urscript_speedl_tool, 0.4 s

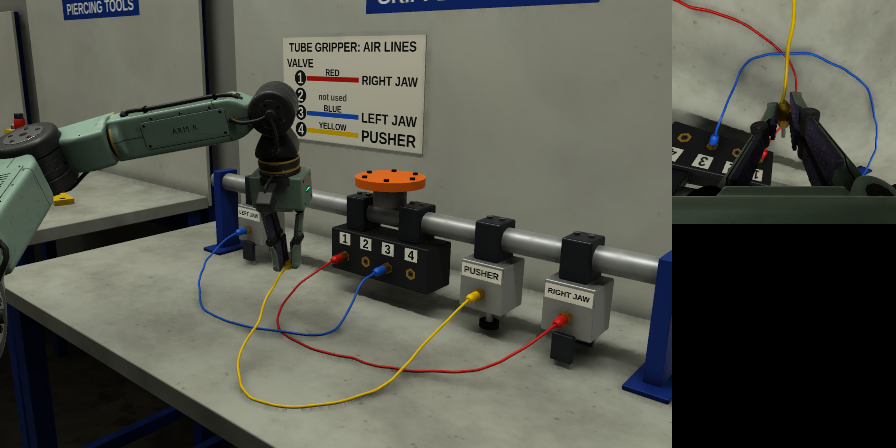R -78 322 1005, 5 98 17, -97 1 25, 13. Base. Camera 1263, 0 26 97, 100 0 0

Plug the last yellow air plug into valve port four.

speedl(in_tool([0.006, -0.244, 0.014, 0.14, -0.08, 0.74]), a=5)
rq_move(254)
set_base([0.000, 0.000, 0.000])
